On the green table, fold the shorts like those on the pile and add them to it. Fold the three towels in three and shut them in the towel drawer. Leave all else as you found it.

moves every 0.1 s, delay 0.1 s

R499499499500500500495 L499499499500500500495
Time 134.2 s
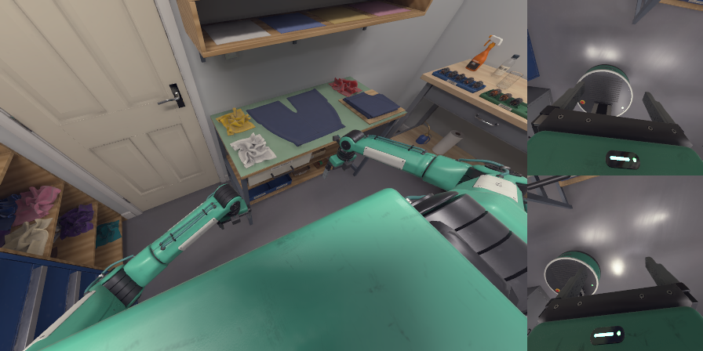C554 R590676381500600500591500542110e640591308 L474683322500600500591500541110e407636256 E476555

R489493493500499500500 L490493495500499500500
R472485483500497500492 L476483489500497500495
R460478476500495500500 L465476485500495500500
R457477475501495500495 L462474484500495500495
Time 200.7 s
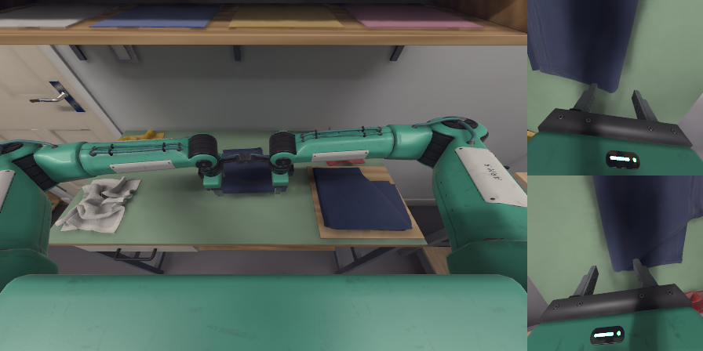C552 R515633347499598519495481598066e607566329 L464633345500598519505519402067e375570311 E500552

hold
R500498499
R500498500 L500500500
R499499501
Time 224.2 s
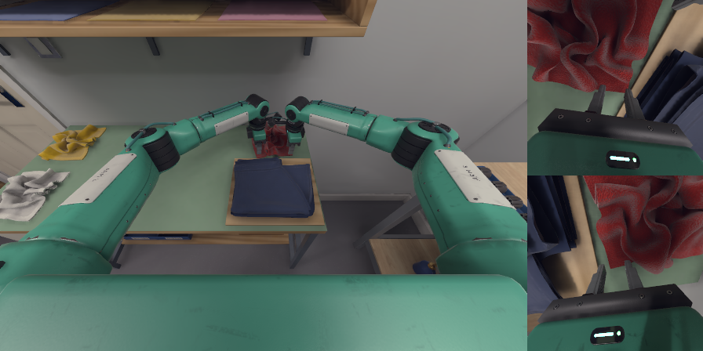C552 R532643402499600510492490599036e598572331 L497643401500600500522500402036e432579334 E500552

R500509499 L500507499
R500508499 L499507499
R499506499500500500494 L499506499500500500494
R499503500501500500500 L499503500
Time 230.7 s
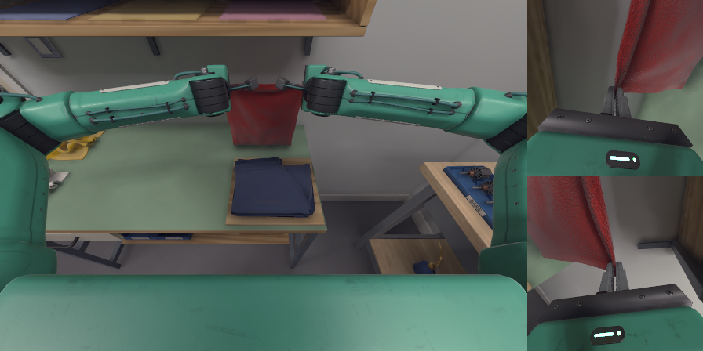C552 R536566398499534594500406534005e625547319 L474566398499534594501594466004e385551320 E500552

L500500500
hold
hold
hold
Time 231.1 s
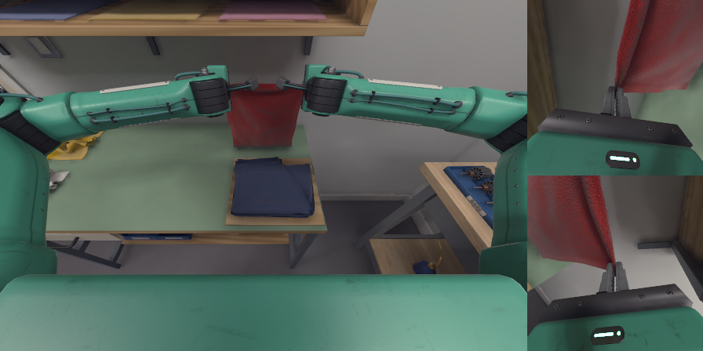C552 R536567398499535594500406535005e625546318 L474566398499534594501594466004e385551320 E500552

hold
hold
hold
hold
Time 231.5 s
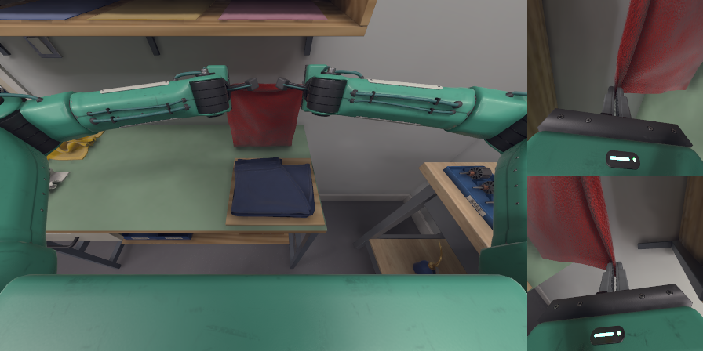C552 R536567398499535594500406535005e625546318 L474566398499534594501594466004e385551320 E500552

hold
hold
hold
hold
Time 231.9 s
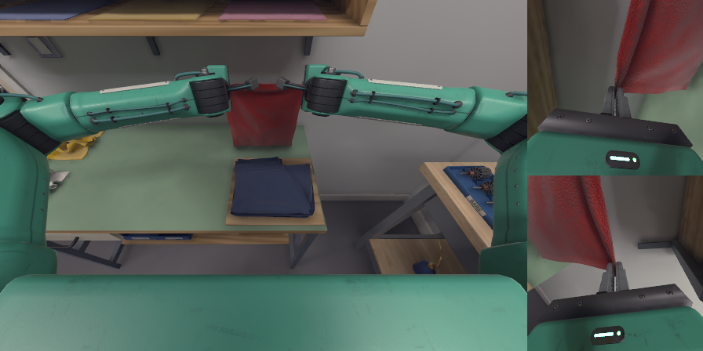C552 R536567398499535594500406535005e625546318 L474566398499534594501594466004e385551320 E500552

hold
hold
hold
B500503500
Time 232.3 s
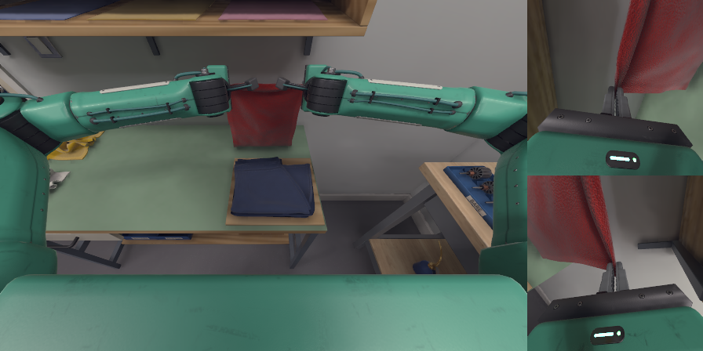C552 R536567398499535594500406535005e625546318 L474566398499534594501594466004e385551320 E500552

B500509500
B500517500
B500525500
B500532501
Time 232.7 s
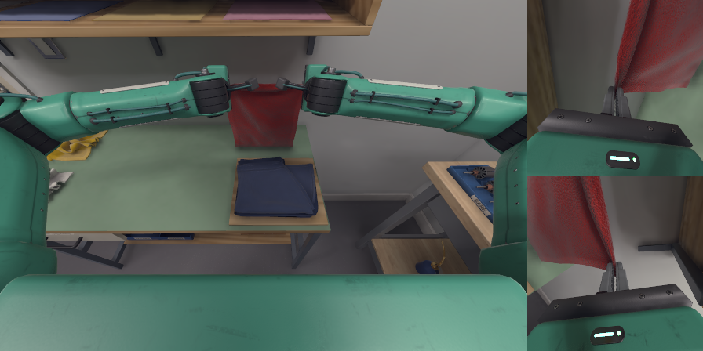C552 R535567398498535594500406535005e625546318 L473566398499534594500594466004e385551320 E500552

B501540501
B501546501
B500552501
B500557501
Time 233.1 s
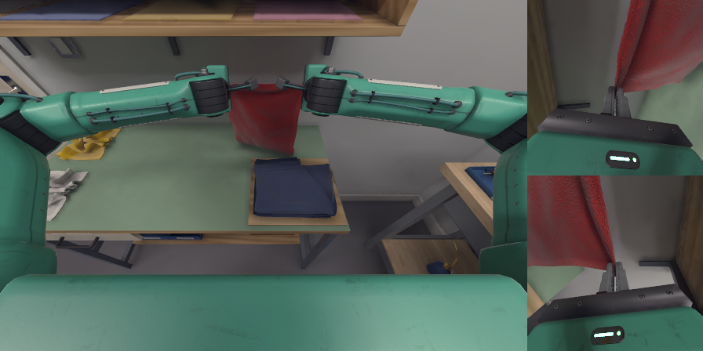C552 R535567398498535594500406535005e627546318 L473567398499534594501594466004e387551320 E500552

B501561501
B501566501
B500569501
B500571502
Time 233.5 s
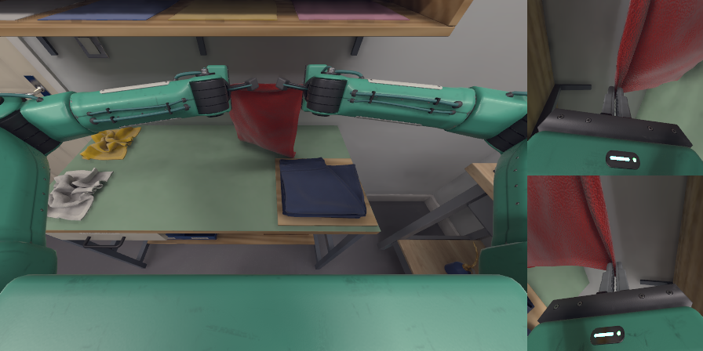C552 R535567398499535594500406535005e629546318 L473566398499534594500594466004e388551320 E500552

B500572502
B501574502
B501573501
B501572501
